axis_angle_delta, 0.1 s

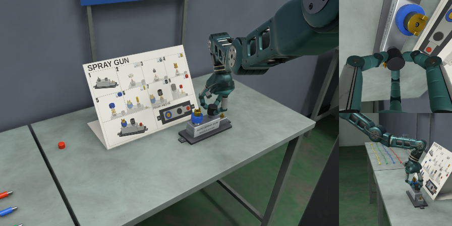R 605 -43 954, 23 6 -97, 94 24 24, 31, tips 0 -24 152, 21 12 152, -20 12 152. Base. Camera -253 303 1498, 83 -17 -54, -18 -98 4

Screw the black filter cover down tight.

position: 0.0 0.1 0.1; rotation: 0.01 0.00 -1.00 27.5; gripper: 1.6; thumb: 0.0 1.1 -0.4; index: -1.1 -0.8 -0.5; middle: 1.3 -0.8 -0.7
base: 0.0 0.0 0.0
